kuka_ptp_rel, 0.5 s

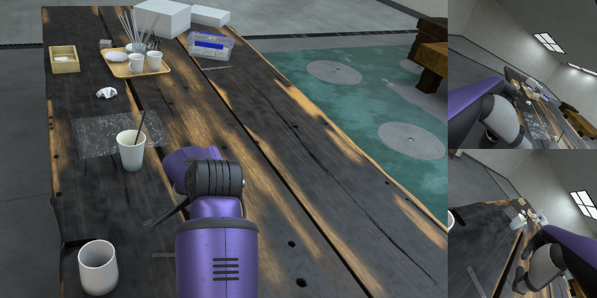R joints 76 45 -36 89 72 -72 -23, 964 -401 104, 31 -2 -95, 65 74 20, 10, tips 29 56 196, 30 109 198, 11 76 129, -17 71 115, -37 68 104. L joints 71 43 -38 146 20 -100 133, 743 222 304, 72 -62 -31, -66 -75 -5, 168, tips 26 18 216, 37 -182 218, 7 -183 219, -22 -184 213, -49 -181 180. Torso joints 236. Camera 323 -693 803, 77 26 -59, 39 -91 11

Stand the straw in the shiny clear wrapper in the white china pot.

R: PTP_REL {A1 -2.08, A2 4.71, A3 2.46, A4 -8.19, A5 8.24, A6 -7.05, A7 10.28}
R: GRIP(10.2)
L: PTP_REL {A1 -0.23, A2 0.12, A3 -0.02, A4 0.00, A5 -0.10, A6 0.19, A7 0.05}
SET_torso({t1 1.0})
